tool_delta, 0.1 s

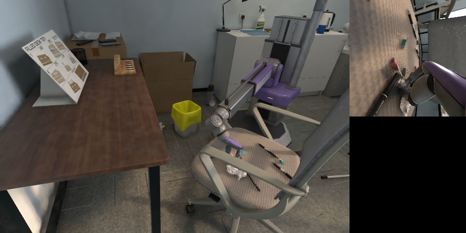R 321 743 767, -4 76 -64, 100 0 -6, 0, tips 16 35 123, 22 52 120, 3 49 123, -12 48 120, -28 50 106. Base. Camera 1229, 1 52 85, 100 -3 0

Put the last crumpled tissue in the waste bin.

R488500485500500500499t502527488i498488495m502492495r500501500
